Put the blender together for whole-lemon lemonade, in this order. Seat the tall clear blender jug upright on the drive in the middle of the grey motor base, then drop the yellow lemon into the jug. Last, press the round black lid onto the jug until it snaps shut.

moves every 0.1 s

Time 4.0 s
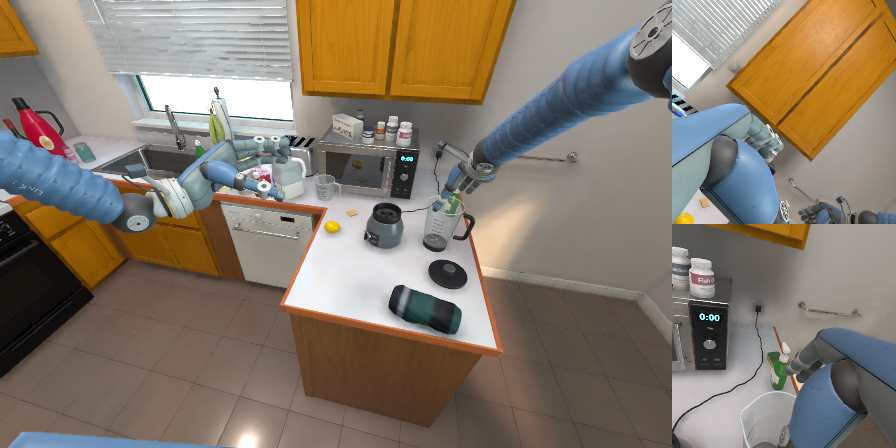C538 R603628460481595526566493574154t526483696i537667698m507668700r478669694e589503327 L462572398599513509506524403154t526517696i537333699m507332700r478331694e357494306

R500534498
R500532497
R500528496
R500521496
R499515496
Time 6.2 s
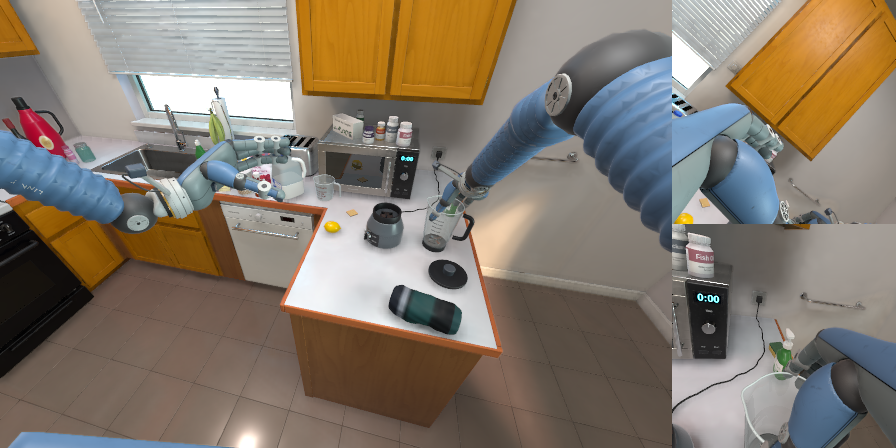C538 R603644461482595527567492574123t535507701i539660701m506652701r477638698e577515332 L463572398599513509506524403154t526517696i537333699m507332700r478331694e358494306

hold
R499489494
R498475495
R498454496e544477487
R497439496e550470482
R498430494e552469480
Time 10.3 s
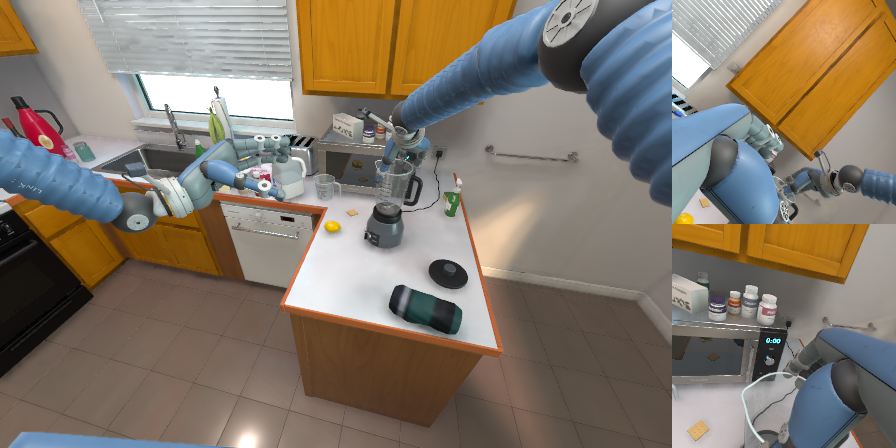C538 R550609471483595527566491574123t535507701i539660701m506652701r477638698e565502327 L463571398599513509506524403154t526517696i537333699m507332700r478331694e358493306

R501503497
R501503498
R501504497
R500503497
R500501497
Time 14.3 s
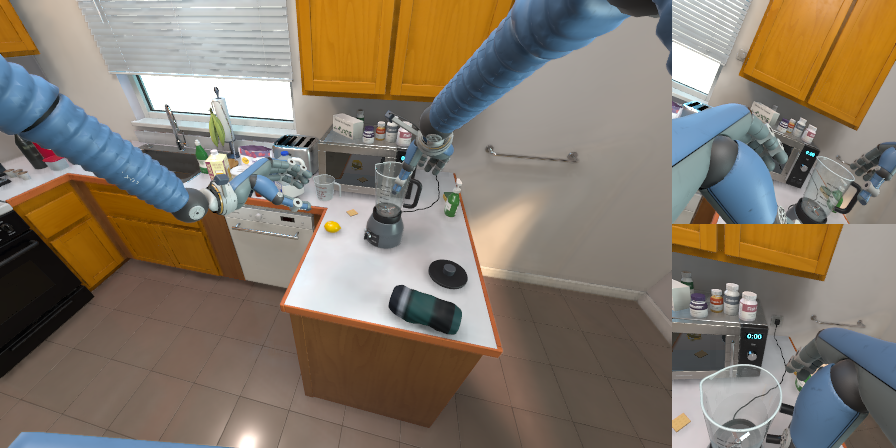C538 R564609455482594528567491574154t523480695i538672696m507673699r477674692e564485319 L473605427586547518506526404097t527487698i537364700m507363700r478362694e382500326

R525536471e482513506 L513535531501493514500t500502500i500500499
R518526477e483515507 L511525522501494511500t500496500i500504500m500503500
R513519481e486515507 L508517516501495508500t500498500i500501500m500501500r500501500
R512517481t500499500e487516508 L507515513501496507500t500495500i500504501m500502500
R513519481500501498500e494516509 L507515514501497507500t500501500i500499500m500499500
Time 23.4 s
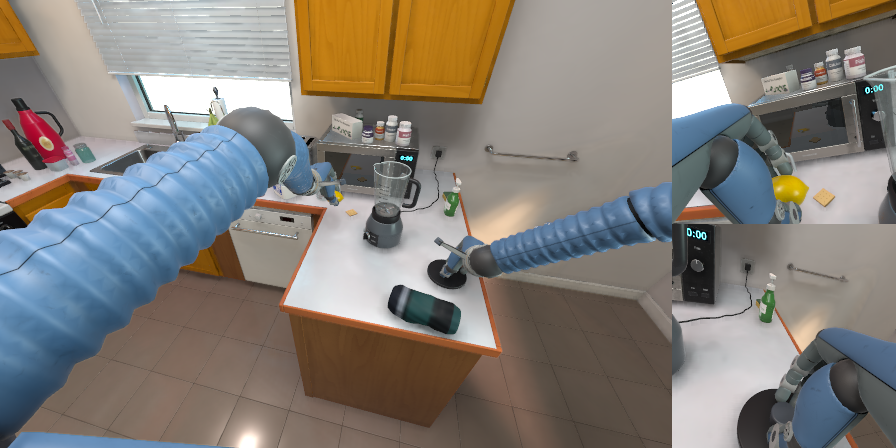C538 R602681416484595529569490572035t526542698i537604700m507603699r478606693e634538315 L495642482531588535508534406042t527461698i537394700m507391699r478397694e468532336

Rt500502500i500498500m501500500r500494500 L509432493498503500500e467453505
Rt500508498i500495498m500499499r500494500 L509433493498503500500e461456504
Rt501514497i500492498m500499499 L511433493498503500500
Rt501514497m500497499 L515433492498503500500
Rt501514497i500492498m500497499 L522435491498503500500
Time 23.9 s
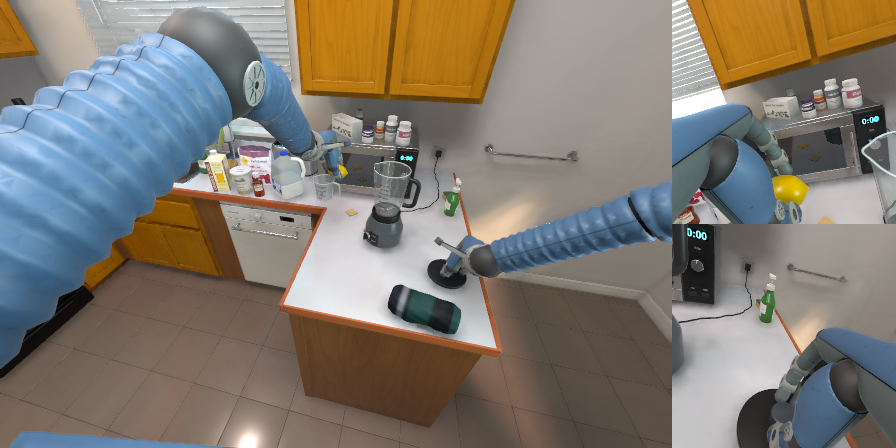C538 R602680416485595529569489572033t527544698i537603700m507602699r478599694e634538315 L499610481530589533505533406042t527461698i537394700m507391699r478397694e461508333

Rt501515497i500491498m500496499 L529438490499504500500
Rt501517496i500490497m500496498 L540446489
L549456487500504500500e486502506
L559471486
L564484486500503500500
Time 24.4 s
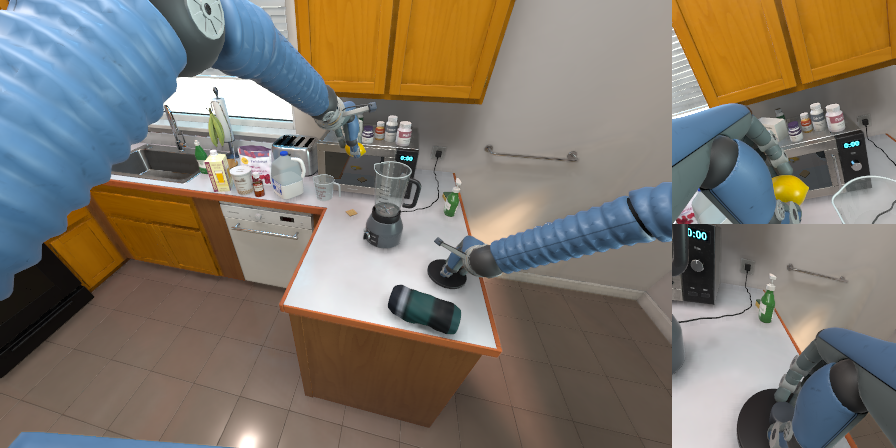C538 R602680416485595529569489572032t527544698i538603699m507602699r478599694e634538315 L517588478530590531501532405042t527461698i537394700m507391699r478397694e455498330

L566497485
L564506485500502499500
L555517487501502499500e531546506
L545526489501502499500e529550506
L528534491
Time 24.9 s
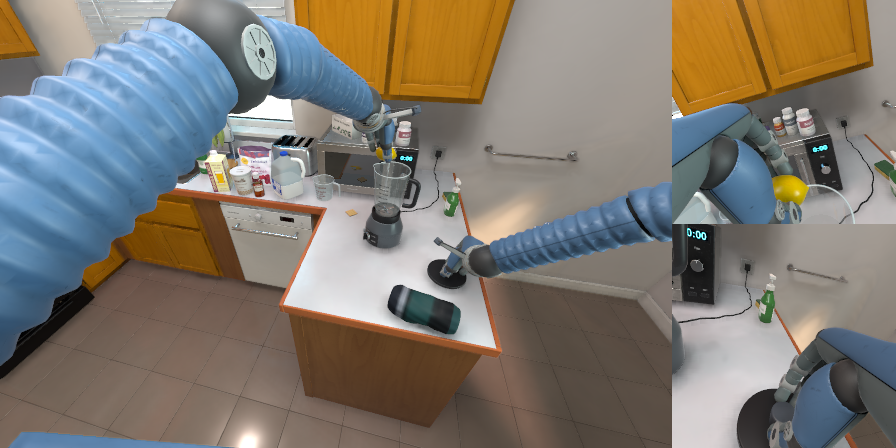C538 R602680416485595529569489572032t527544698i538603699m507602699r478599693e633538316 L544593473530591529499531405042t527461698i537394700m507391699r478397694e467509330

L514534493
L502527495
L499518495
L498508495
hold
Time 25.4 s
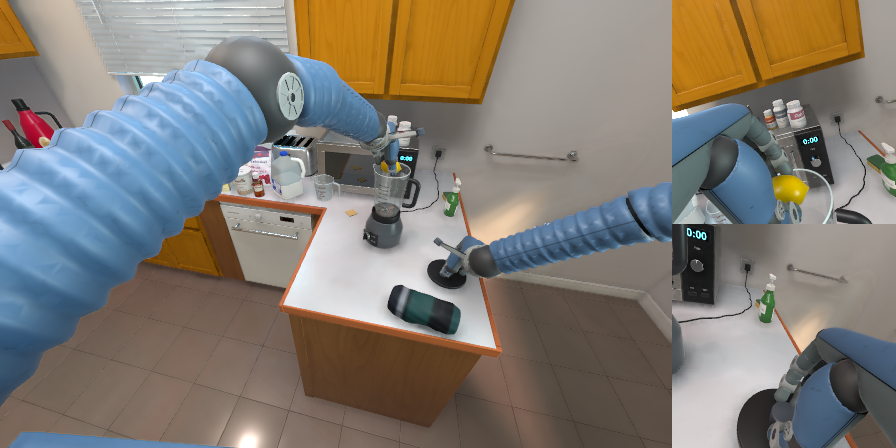C538 R602681416485595529569489572032t527544698i538603699m507602699r478599694e633538315 L548604473531590530498532405042t527461698i537394700m507391699r479398693e473516330

L499501495
hold
hold
hold
R498486500500499500500t500519495i499488497m501494498 L501495494t501488498i499507498m501505499
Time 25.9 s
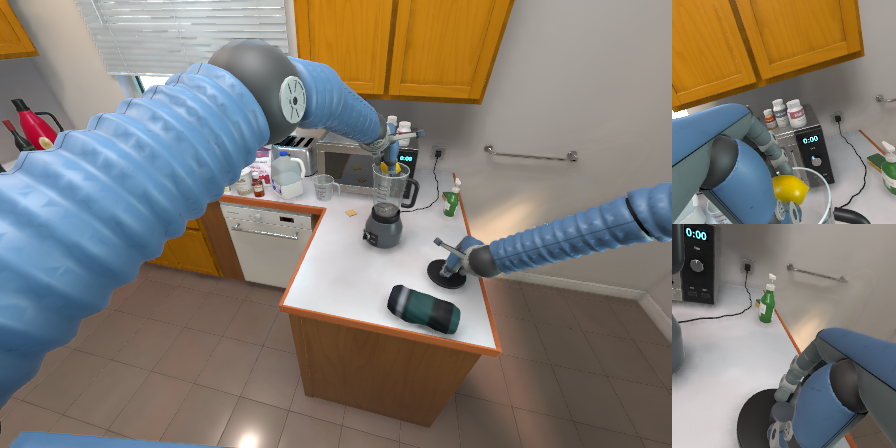C538 R601681417485595529569489572032t527544698i538603699m507602699r478599693e633538316 L547605473530590530498532405042t527461698i537394700m507391699r479398693e473517330

R497471501500498500500t501526492i499484495m501492497 L502491493t500496499i500502499m500502499
R495451504500497500500t501527492 L502490493t500501500i500499500m500499500r500499500
R494438505500497500500t502528492i499482495m500490497r500499500 Lt500502500i500498500m500498500r500498500
R492431506500496500500t502526493i499484496e499456491 Lt500503500i500497500m500497500r500496500
R491430507e494453492 L499497494t500504500i500496500m500496500r500495500
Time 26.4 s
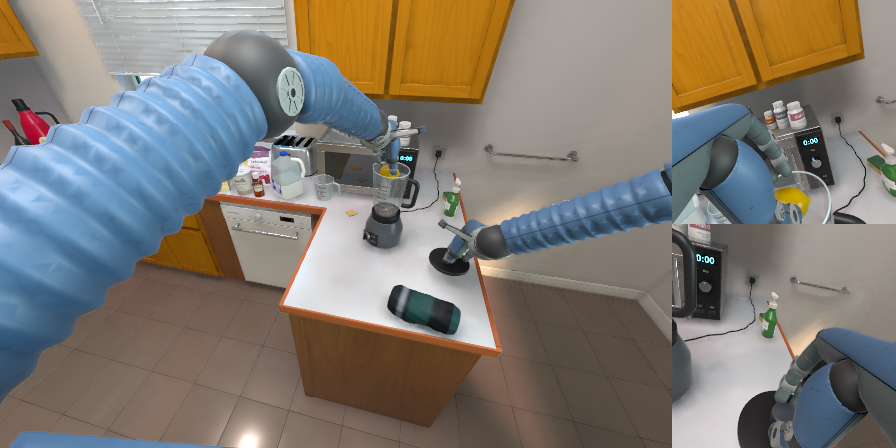C538 R600662418484594529566489574030t526546697i537602700m507603700r479598693e636524311 L548602472531590530499532405047t527463698i537392700m507389700r478396693e473515330

R490431508499497500500m501489496e491454492 L497488493t500511500i500486500m500489500r500486500
R490431510499497500500e489456492 L492476492i500486500m500489500r500485500
R489431509499496500500e487457491 L477466489501499500500r500485500
R489430509500496499500 L461466486500496500500i500496500
R489429508500496499500 L447476485500495501500
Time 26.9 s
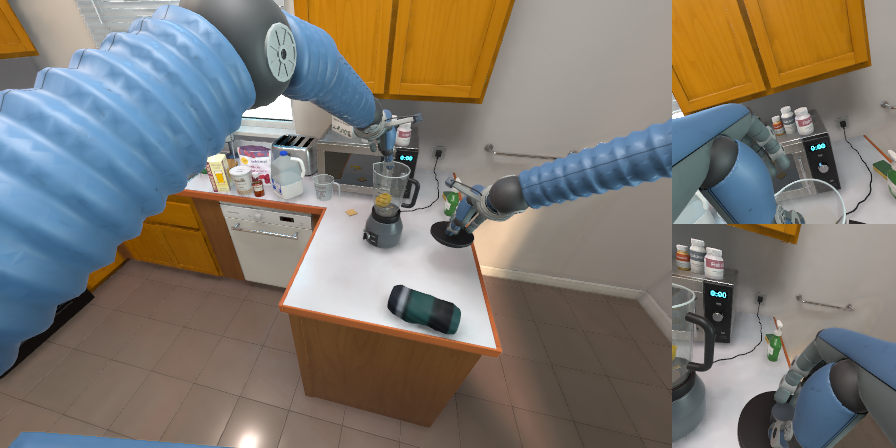C538 R595632422482595527562490578030t526546697i537602700m507603700r479597693e634502304 L540593470531590531501533405071t527474698i537377700m507377700r478377694e472503325

R489430509500497499500 L442487485499494501500
R489432510500497499500 L440498487499494501500
R487435512500497499500 L440503489499494501500
R487446513500497499500 L447506490499495501500
R485456514501497500500 L455506491499495501500e491498504
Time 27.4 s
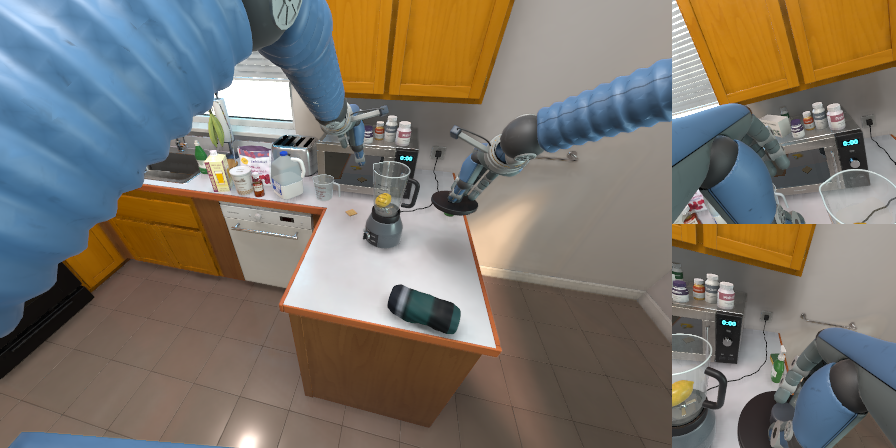C538 R592606427482595526558489580030t526546697i537602700m507603700r479597693e628485298 L517589468529590534508533406072t527474698i537377700m507376700r478376694e477491316

R484466514 L463505492499495501500
R480468519501498500500 L465507490499496502500
R472469528501497499500 L447504491499494502500
R461472537501496499500 L441503490499494501500e484496507
R454482543501496499500 L435504490499493500500e482496509
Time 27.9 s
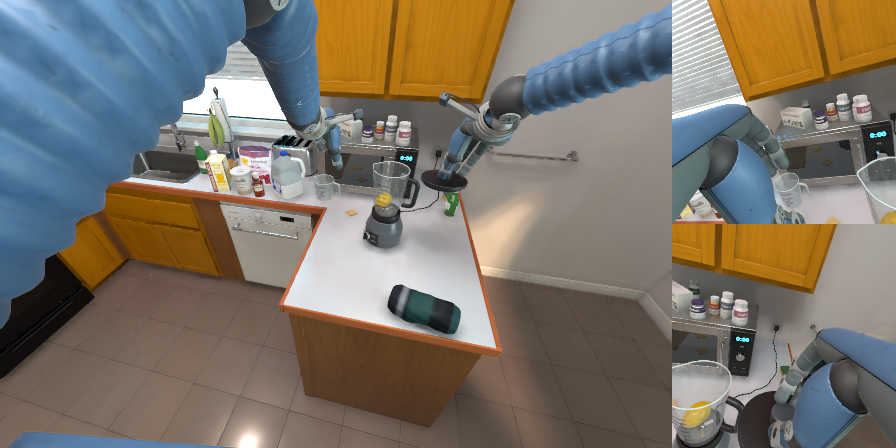C538 R581590439480595525554490584030t526546697i537602700m507603700r479597693e617480302 L494590465525590536516533407072t527474698i537376700m507376700r478376694e475487314

R452492546502497499500 L440505492499493500500
R452500547502498499500 L453504493499495500500
R453503547503498500500e458539543 L470502495
R455504546503498500500e459546543 L486500496499498501500
R459505541503497500500e461547539 L496499497
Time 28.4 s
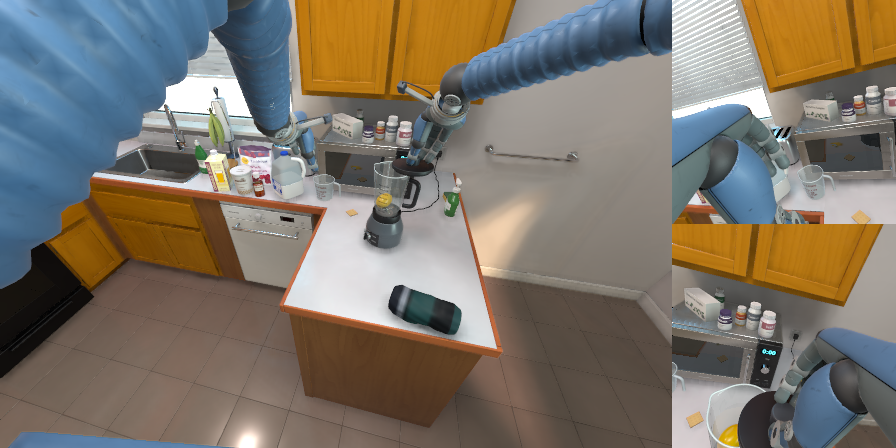C538 R561589460480595522550490586030t526546697i537602700m507603700r479597693e601491317 L476592462523590538523533408072t527474698i537376700m507376700r478376694e474485313

R467505533
R476504522
R485502512
R492501505
hold
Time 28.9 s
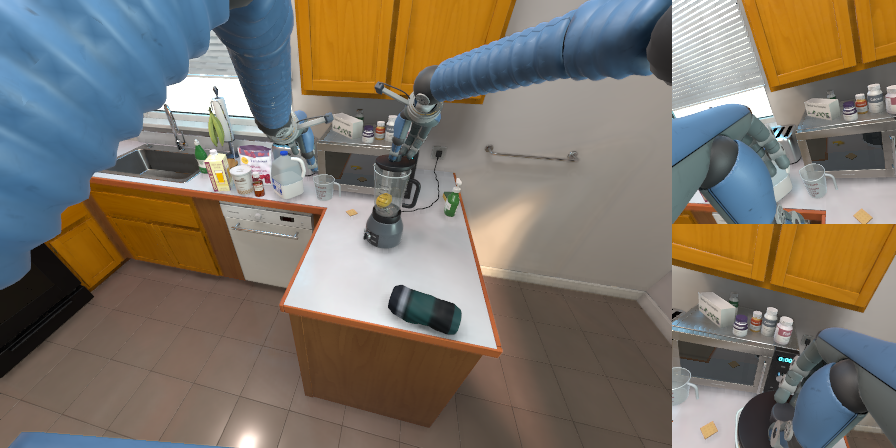C538 R550591470479595523548489587030t526546697i537602700m507603700r479597693e590500324 L476592462522590538523533408072t527474698i537376700m507376700r478376694e474484313

hold
hold
R499499498
L499499498
hold
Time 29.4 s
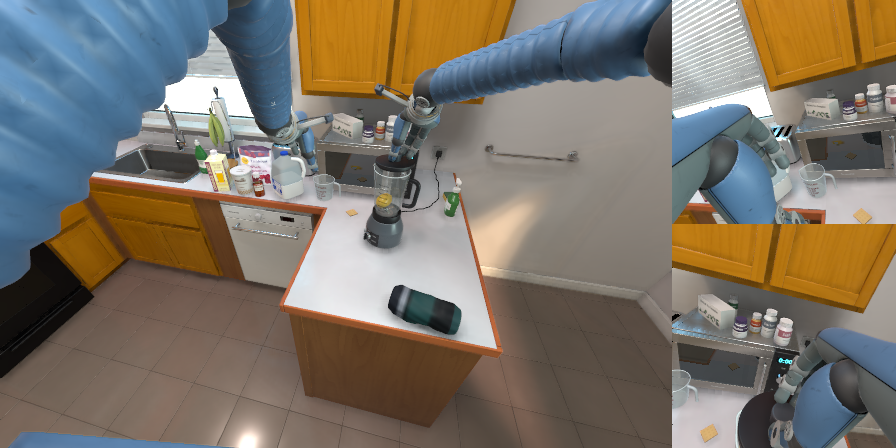C538 R550592471479595524548488587030t526546697i537602700m507603700r478597693e590500325 L476592462522590537523532408072t527474698i537376700m507376700r478376694e474484313

hold
L498497497
L498497496
hold
Rt503526493m501488495
hold
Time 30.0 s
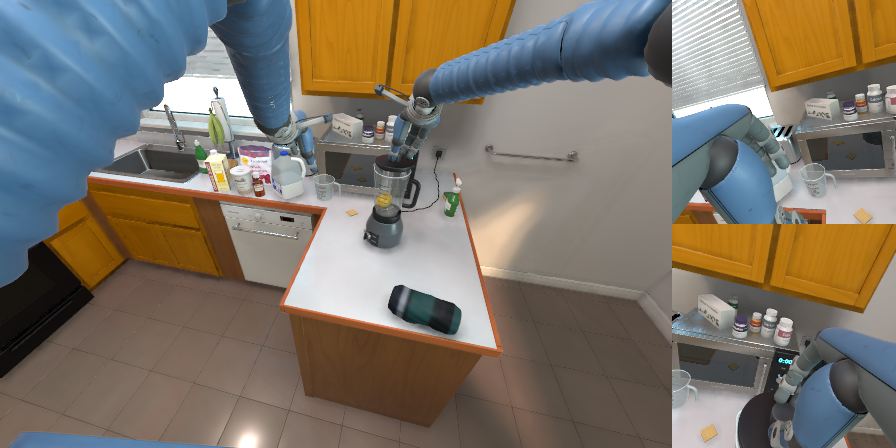C538 R550592471479595524548488587030t526546697i537602700m507603700r479597693e590500325 L475592461522590537523532408072t527474698i537376700m507376700r478376694e474484313

hold
R498502498504500500500
R496506497507500500500
R496510496
R496509496
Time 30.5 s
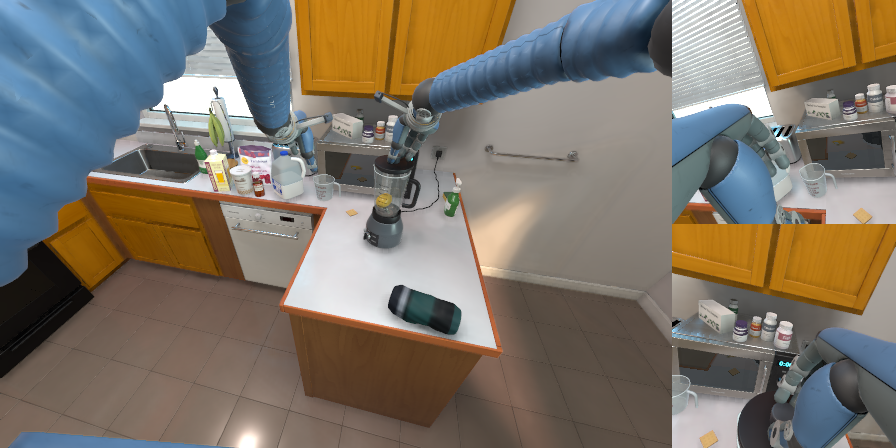C538 R550594471479593530548483586030t527546698i537602700m507603700r479597693e589498324 L475592461522590537523532408072t527474698i537376700m507376700r478376694e474484313

R498508497
R499506497
R499505498
R499503498
hold
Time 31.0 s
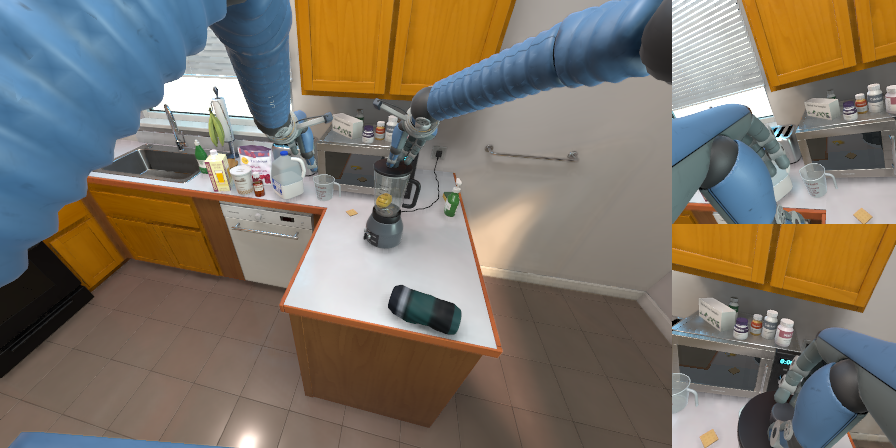C538 R550598471479593530548483586030t527546698i537602700m507603700r479597693e588499325 L475592462522590537523532408072t527474698i537376700m507376700r478376694e474484313

hold
hold
hold
R499502497
R498504496
R498507496
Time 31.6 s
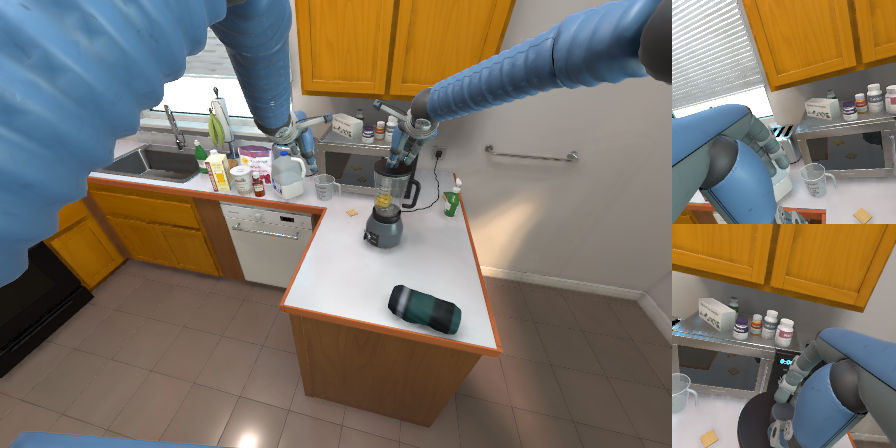C538 R550598471479593530548483586030t527546698i537602700m507603700r479597693e588499325 L475592462522590537523532408072t527474698i537376700m507376700r478376694e474484313

R498509495
hold
hold
hold
R497513497
R497516497
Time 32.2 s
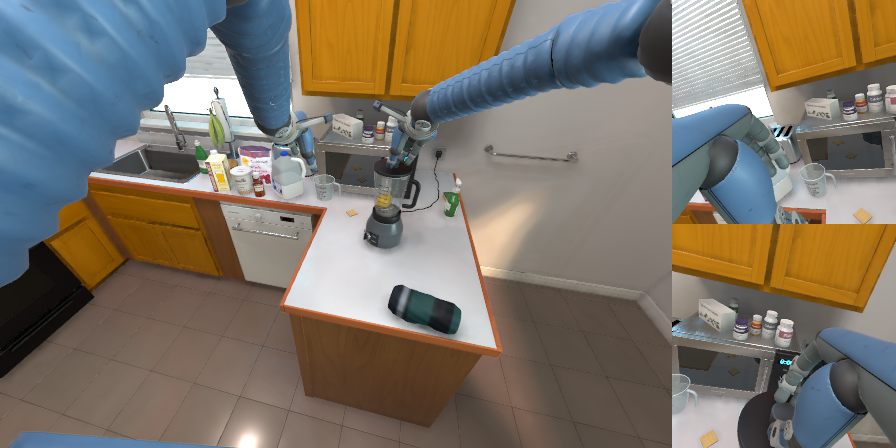C538 R550598471479593531549482586030t527547698i537602700m507603700r479597693e588499325 L475592462522590537523532408072t527474698i537376700m507376700r478376694e474484314

R497520497t502527492m500491497
R496523497
R497524497
hold
hold
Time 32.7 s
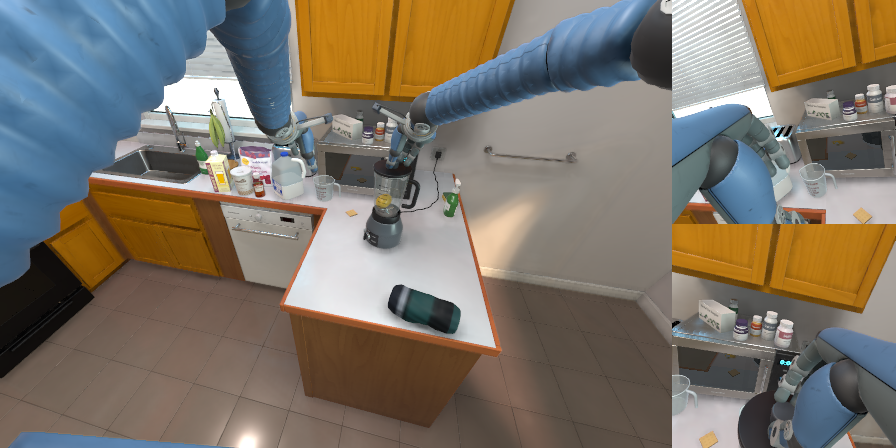C537 R550599472479593532548481585030t527547697i537603700m506604700r478598693e587500327 L476592463522590537523532408072t527474698i537376700m507376700r478376694e473485316

R498515498t501520495i499487497m501493498e501520508
R498507498t500507498i500496499m500497499
R499501498t500499500i500501500m500501500r500501500 L500499499
R499497498t500498500i500502500m500502500r500503500
R499496497500499500500t500498500i500504500m500504500r500504500
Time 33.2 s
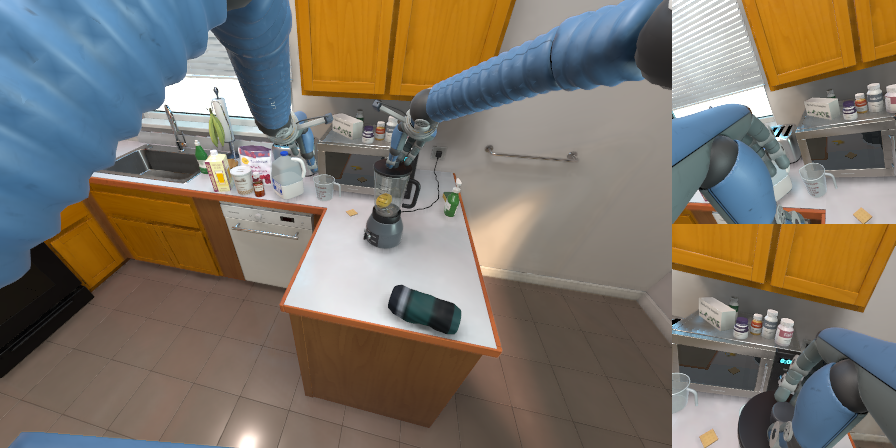C538 R549598471479593530548483586034t527545697i538604700m506605700r478599693e588500326 L476592462522590537523532408072t527474698i537376700m507376700r478376694e474485314

R499494496t500497500i500504500m500504500r500505500
R499484494t500487500i500513500m500511500r500514500 L499497496
R501472491t500478500i499519500m500518500r500524500
R505460483t499483501i499517500m501516500
R512457473r500513500e519480485
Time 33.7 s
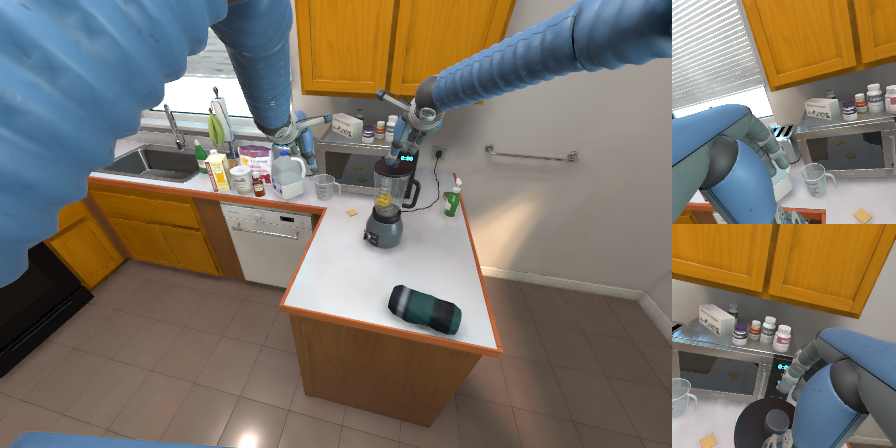C538 R551589468479593531548482586075t527524698i537625700m507625700r478624694e590494322 L475592461522590537523532408072t527474698i537376700m507376700r478376694e474484312

R520463462e527476479
R526474454e533476475
R530485449e534478473
R530491449e535483474 L500498499500500500500
R526495457 L499499499
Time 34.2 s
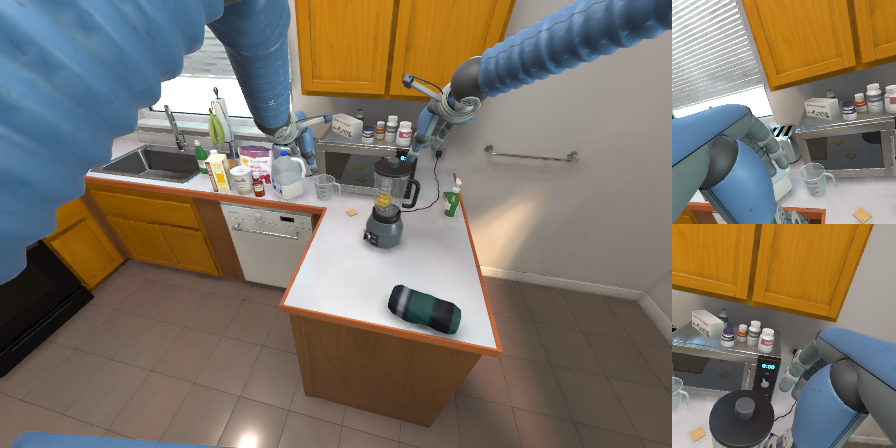C538 R563579449479592533548481585077t526523698i537626700m507626700r478627694e604478307 L476592462522590537523532408072t527474698i537376700m507376700r478376694e473484313

R519497468
R510498481497500500500
hold
hold
hold
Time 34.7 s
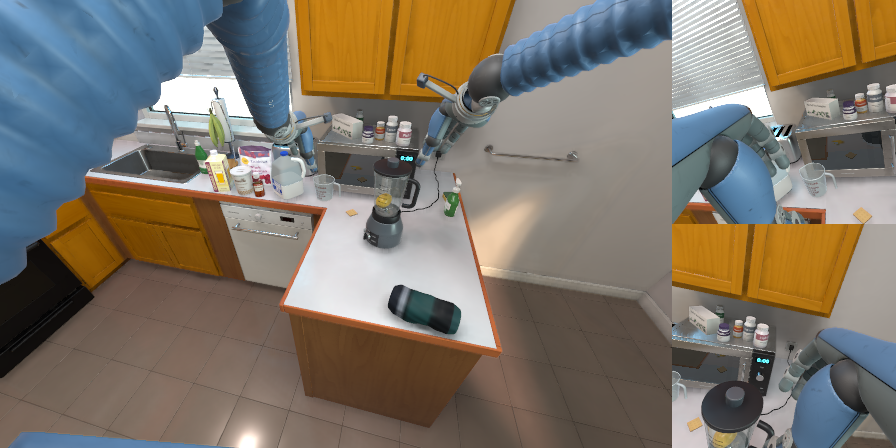C538 R567579442479593531548483586077t526523698i537626700m507626700r478627694e610475301 L475592462522590537523532408072t527474698i537376700m507376700r478376694e473484314

hold
hold
hold
hold
R498499497
hold
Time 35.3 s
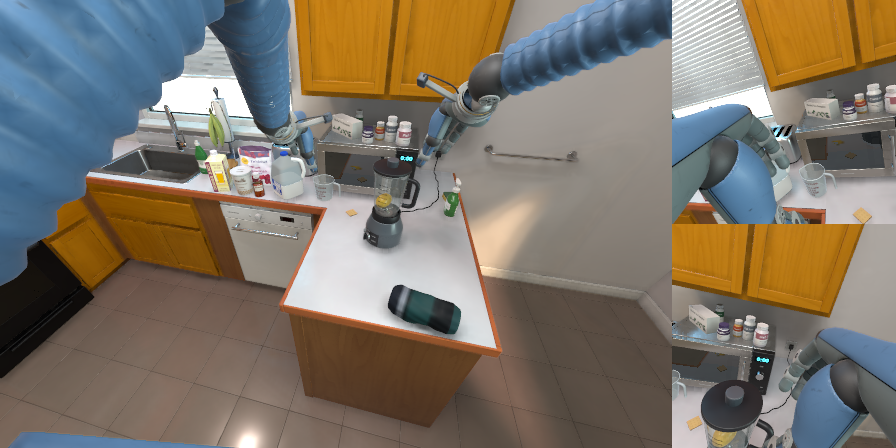C538 R567579442479593530548483586077t526523698i537626700m507626700r478627694e610475301 L475592462522590537523532408072t527474698i537376700m507376700r478376694e473484314

hold
R499498498
hold
hold
hold
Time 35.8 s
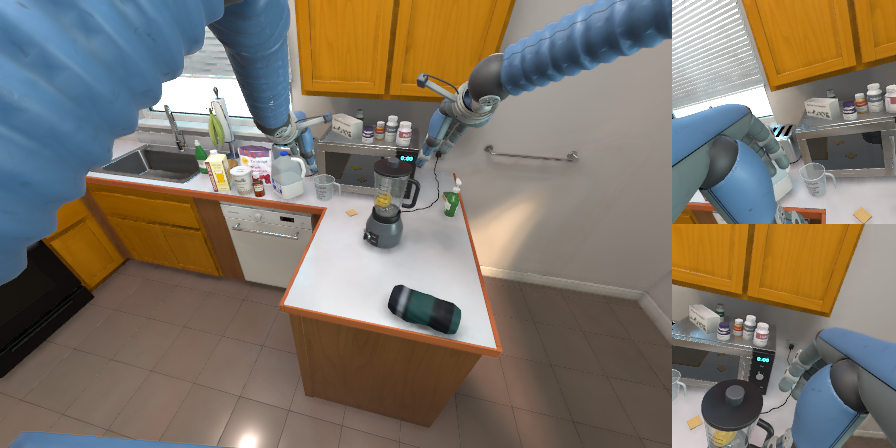C538 R567579442479593530548483586077t526523698i537626700m507626700r478627694e610475301 L475592462522590537523532408072t527474698i537376700m507376700r478376694e473484313

hold
hold
hold
hold
hold
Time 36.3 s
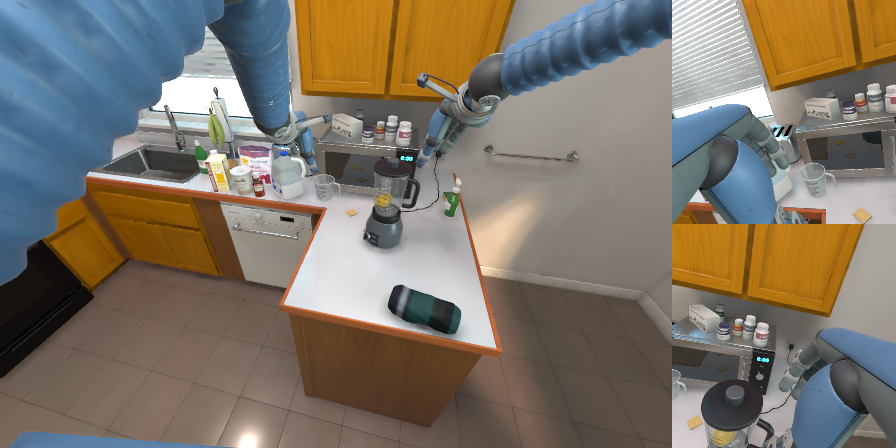C538 R567579442479593530548483586077t526523698i537626700m507626700r478627694e610475301 L475592462522590537523532408072t527474698i537376700m507376700r478376694e473484313

done
